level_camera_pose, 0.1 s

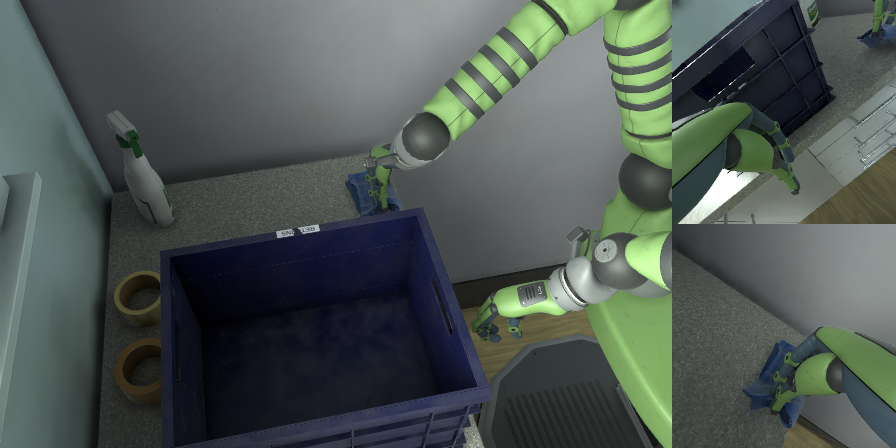R 68 898 764, -5 99 -14, -32 11 94, 3, tips 14 27 147, 23 43 144, 6 47 143. L 263 891 464, 0 100 0, 100 0 1, 21, tips 15 -23 147, 23 -59 144, 6 -59 143. Camera 1885, -2 79 62, 100 3 0
R517725441495599486468511594003t500500500i500500500m500500500 L566723366500600500600500501021t500500500i500500500m500500500

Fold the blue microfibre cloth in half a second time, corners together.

R516721444496598483473516595000t502513500i498492496m500497499
